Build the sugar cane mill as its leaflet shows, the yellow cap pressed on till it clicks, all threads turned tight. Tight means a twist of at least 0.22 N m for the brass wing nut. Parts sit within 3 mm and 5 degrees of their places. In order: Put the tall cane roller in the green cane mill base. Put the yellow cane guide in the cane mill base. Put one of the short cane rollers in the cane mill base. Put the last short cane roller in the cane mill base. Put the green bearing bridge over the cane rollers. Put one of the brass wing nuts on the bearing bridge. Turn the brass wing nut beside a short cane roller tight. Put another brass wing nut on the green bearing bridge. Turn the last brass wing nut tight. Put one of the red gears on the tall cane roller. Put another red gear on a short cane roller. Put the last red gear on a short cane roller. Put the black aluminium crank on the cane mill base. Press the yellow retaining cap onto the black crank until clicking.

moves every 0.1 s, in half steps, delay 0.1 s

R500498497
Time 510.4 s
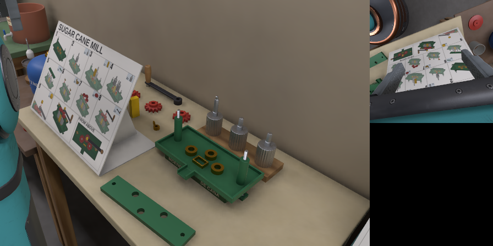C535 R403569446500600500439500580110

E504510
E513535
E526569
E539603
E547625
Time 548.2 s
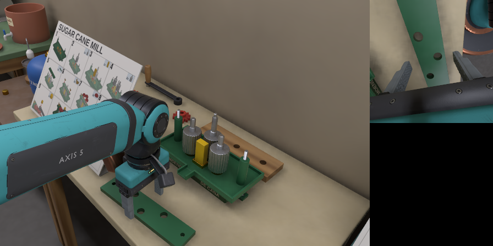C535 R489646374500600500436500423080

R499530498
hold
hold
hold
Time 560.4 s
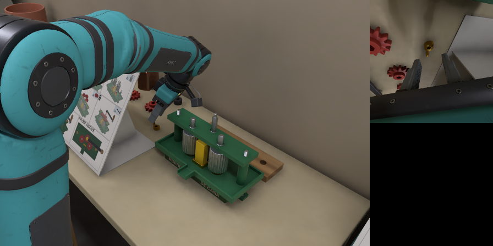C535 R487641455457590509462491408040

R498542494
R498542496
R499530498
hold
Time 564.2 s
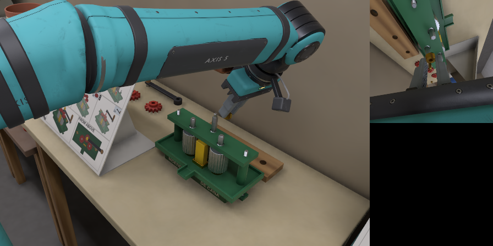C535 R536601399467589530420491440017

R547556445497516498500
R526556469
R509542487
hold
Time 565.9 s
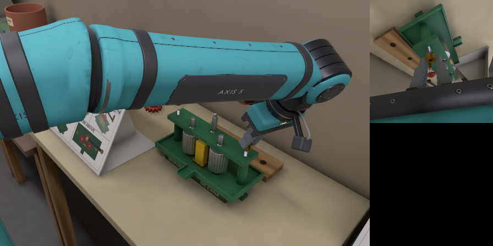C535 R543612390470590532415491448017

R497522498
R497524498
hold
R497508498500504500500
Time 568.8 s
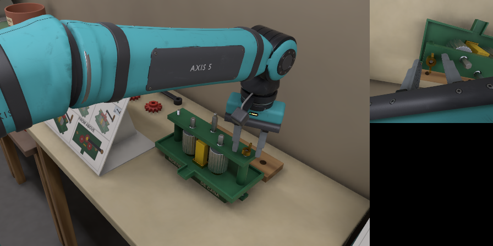C535 R544617389500600500405500532040

hold
R513500513
R526500525
R541500526
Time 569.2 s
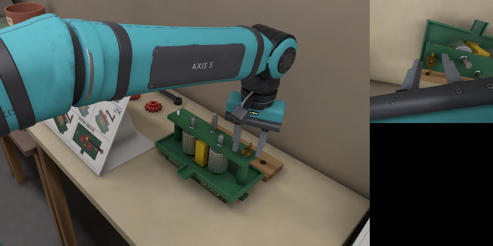C535 R545617391500600500405500532040

R548500517
R549498496
R545498478
R527498461
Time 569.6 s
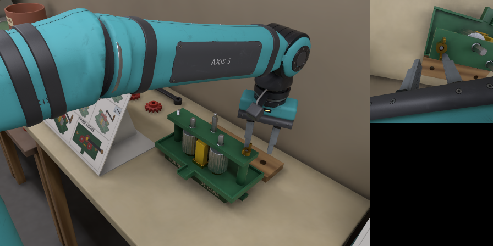C535 R553617392499600500405499532040

R508498451
R491498444499498498500
R479498446
R467498459
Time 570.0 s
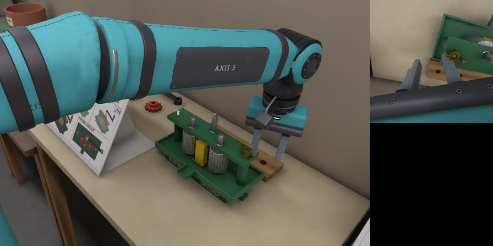C535 R553617384500600500405500532040

R454498477
R450498502
R452498520
R470498535
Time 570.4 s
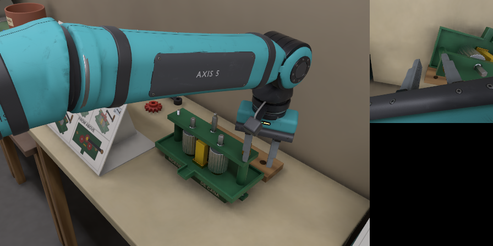C535 R547617383501600500405501532039

R486498547
R505498553
R518498553
R530498540
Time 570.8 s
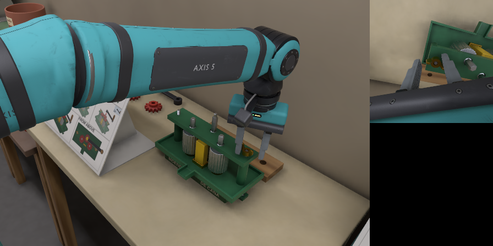C535 R546617390500600499405500531040

R542498520
R547496497
R543498477502498499500
R530498463
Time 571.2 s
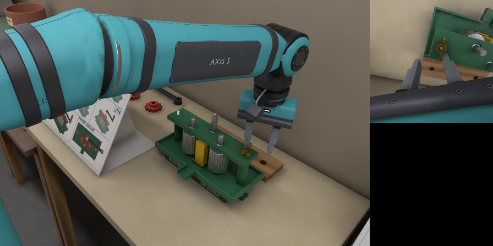C535 R553617392500600500405500531040

R509498451
R492496444
R478496446
R467498458
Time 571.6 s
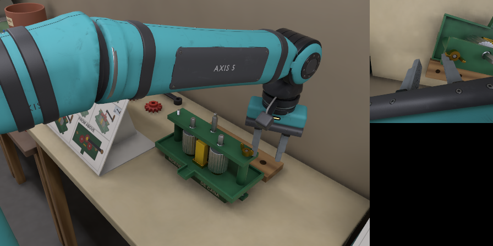C535 R553617385500600501405500531040

R455498477
R450498502
R452498520
R469498535
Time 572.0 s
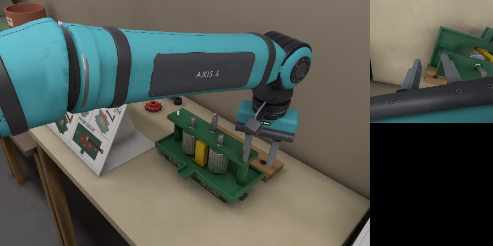C535 R547617383501600500405501531039

R486498547
R505498553
R517498551
R531498538
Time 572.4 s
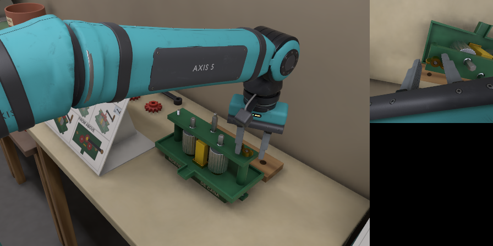C535 R546617390500600500405500530040

R542498520
R547498497
R544498480500498500500
R528498464
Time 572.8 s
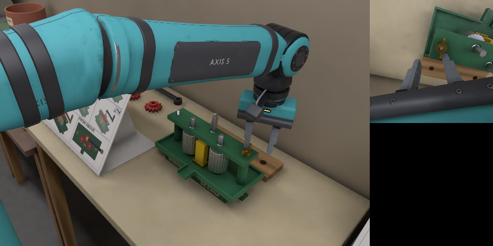C535 R553617392500600500405500530040

R511498450
R493496444
R481496445
R466498458
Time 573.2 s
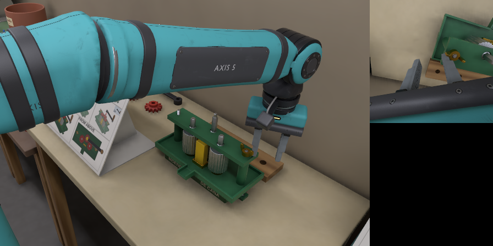C535 R554617385500600500405500530040

R455498476
R450498501
R452498519
R467498535
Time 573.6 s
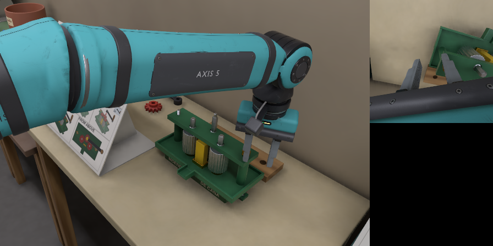C535 R547617383501600500405501530039

R485498547
R504498553
R517498553
R529498539
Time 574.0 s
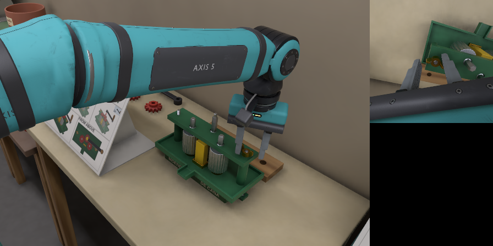C535 R546617390500600500404500530040

R542498520
R547498498
R546498479502498499500
R530498461
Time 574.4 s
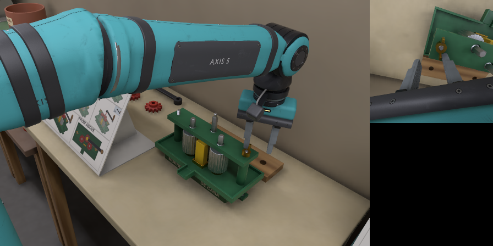C535 R553617392500600500404500530040

R512498450
R491498444
R479498446
R466498458
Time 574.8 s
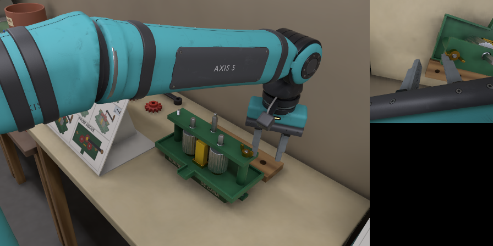C535 R554617385500600501404500529040

R457498475
R450498501
R453498518
R469498535
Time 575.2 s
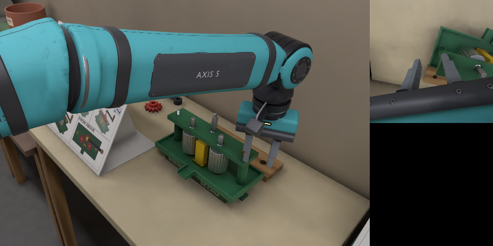C535 R547617383501600500404501529039

R488498543
R500498535
R501498523501500502506
R493498511
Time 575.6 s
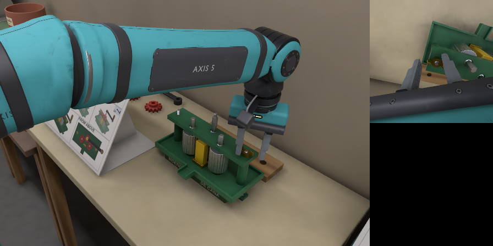C535 R546617388500600500404500529046

R485498505500496500500
R486498502500470500500
R490498501500448500500
R496498499500448500500
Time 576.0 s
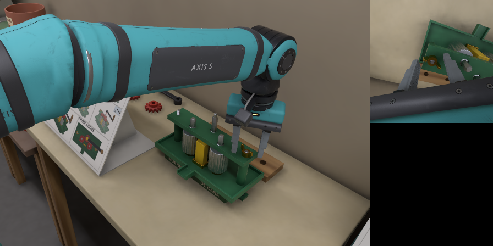C535 R544617389500600500401500517046

hold
hold
hold
hold
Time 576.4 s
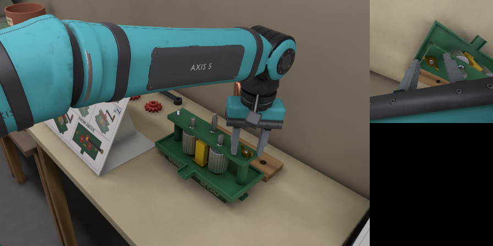C535 R544617389500600500400500503046

hold
R498500500500498500500
R498502500
hold
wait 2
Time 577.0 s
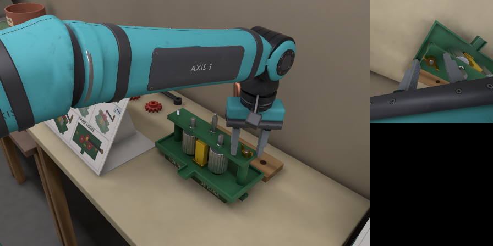C535 R544618389500600500400500502046

R498498498502500500460
R498498498502500500460
R498498498500500500465
hold
hold
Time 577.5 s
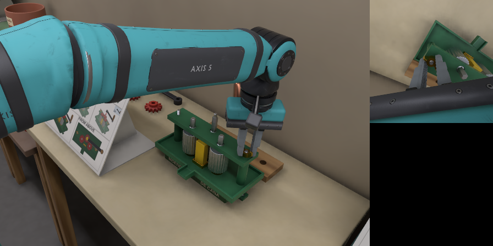C535 R544618389500600500400500502017

hold
R498498498500514500500
R498498498500540500500
R498498498500568500500
R498498498500584500500
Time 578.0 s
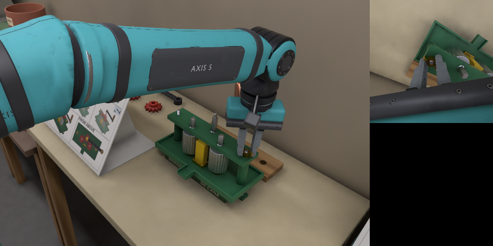C535 R544618389500600500401500513017

R498498498500590500500
R497498499500590500500
R499498498500592500500
R499498498500592500500
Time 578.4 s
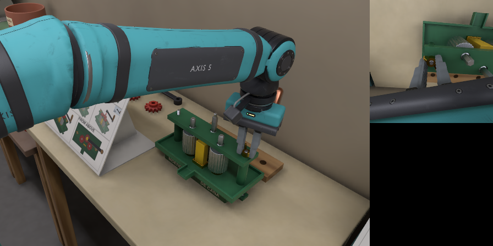C535 R544618389500600500418500557017

R499498498500578500500
R499498499500552500500
hold
hold
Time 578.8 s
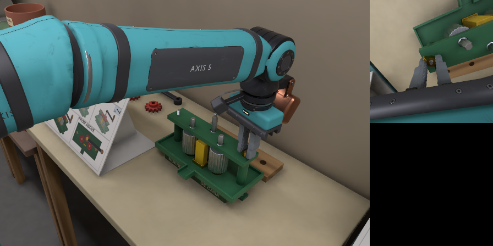C535 R544618389500600500445500584018

hold
hold
R498498499500504500528
hold
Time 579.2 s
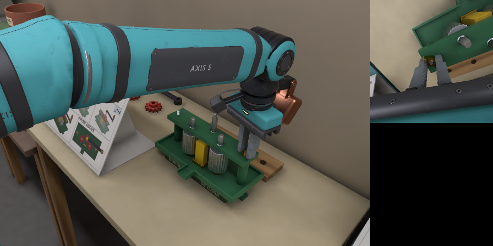C535 R544618389500600500447500585024

hold
hold
hold
hold
R499478497
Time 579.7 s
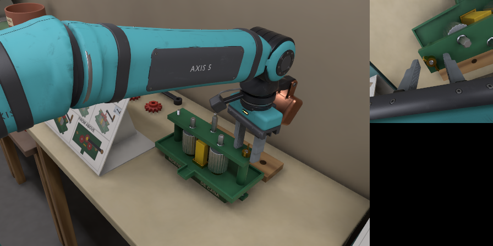C535 R544618389500600500448500586046

R498456499500496500500
R499428506500484500500
R499414518500466500495
R501424532500444500500
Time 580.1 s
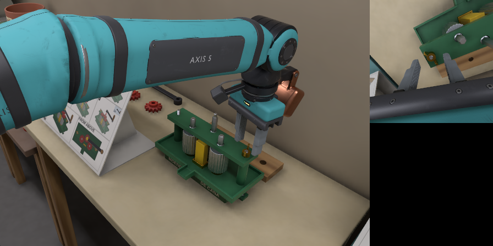C535 R544609390500600500442500582041

R503446541500428500500
R502464545500418500500
R502474548500414500500
R502474549500412500500
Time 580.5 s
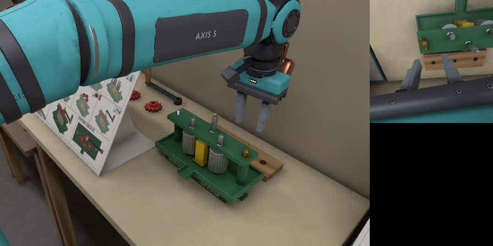C535 R544602397500600500414500551041

R502476550500412500500
R502476549500412500500
R502476549500412500500
R502476548502412500500
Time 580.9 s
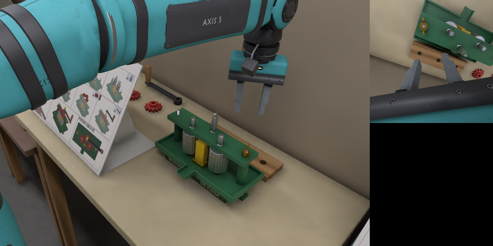C535 R545598405500600500400500505041

R502476548502414500500
R502476548502414500500
R503476547500416500500
R502478539500428500500
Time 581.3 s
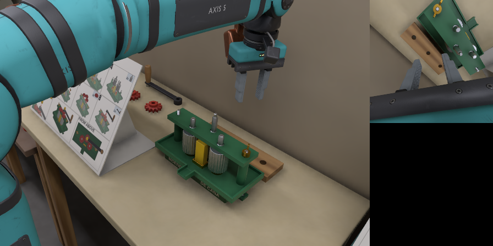C535 R546595413500600500409500458041

R501484531500444500500
R499490518500466500500
hold
R499496502500494500500
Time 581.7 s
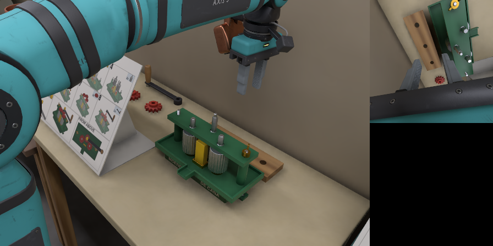C535 R546593417500600500423500437041

hold
hold
hold
B500502500
B499507500
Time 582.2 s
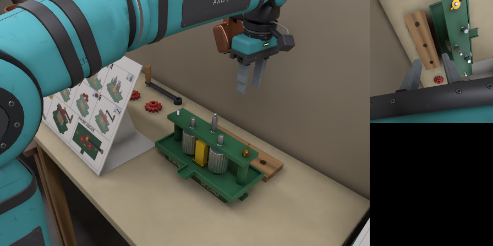C535 R546593418500600500423500436041

B498515500
B496523500
B495531500
B494539500
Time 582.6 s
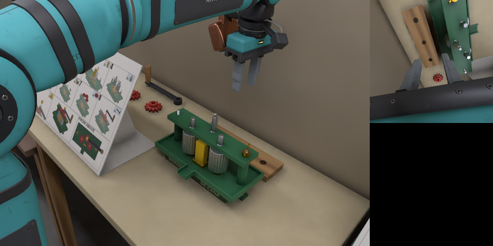C535 R541593422500600500423500436041

B493546500
B492552500
B492558500
B491563500
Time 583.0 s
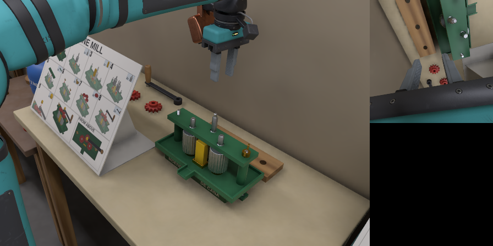C535 R527593435500600500423500436041

B490568500
B489571500
B489574499
B489576499
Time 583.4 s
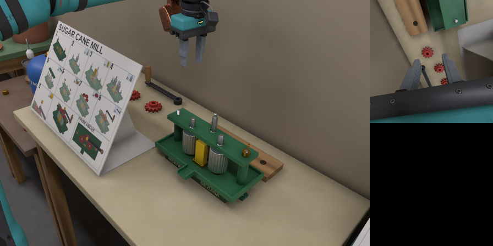C535 R507593455500600500423500436041

B489577500
B489576500
B489575500
B489573500
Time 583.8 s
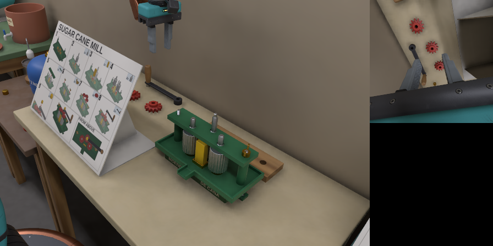C535 R485593477500600500423500436041

B489570500
B490566500
B491562500
B492557500
